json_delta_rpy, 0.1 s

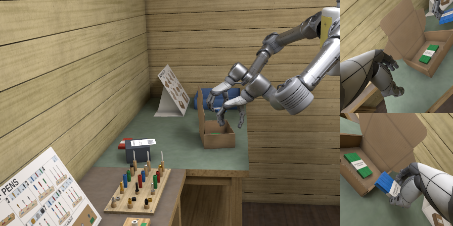R 617 -240 126, 11 -9 -99, 90 44 6, 43, tips 14 21 134, 25 80 135, 6 81 135, -12 77 131. L 536 117 152, 9 -3 -100, -97 23 -9, 61, tips 12 -12 134, 25 -89 135, 7 -90 135, -11 -90 131. Base. Camera 500 1900 720, 17 -95 -27, -99 -16 -5

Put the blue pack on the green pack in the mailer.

{"right": {"position": {"x": -0.7, "y": 22.7, "z": 0.8}, "rotation": {"roll": -0.5, "pitch": 0.0, "yaw": -2.5}, "grip": 0.27, "thumb": {"thumb_x": -1.0, "thumb_y": -0.3, "thumb_z": -0.1}}, "left": {"position": {"x": 0.1, "y": 0.4, "z": -0.1}, "grip": 0.60}}
